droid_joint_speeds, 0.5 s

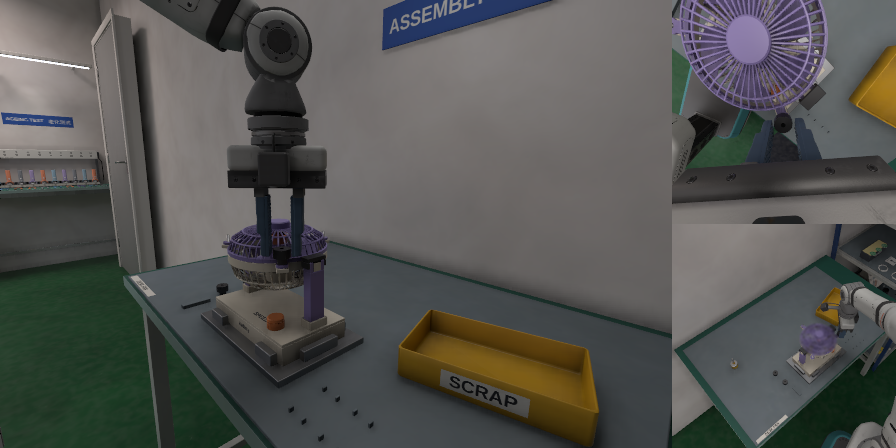R joints 43 13 107 0 60 -76, 399 -322 169, 0 0 -100, 53 -85 0, 26. Torso joints 372. Base. Camera 98 -593 275, 83 53 -19, 54 -84 1

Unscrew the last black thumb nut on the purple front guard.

[0.00, 0.00, 0.00, -0.01, 0.01, 0.07, 0.91, 0.000, 0.000, 0.000, 0.000]
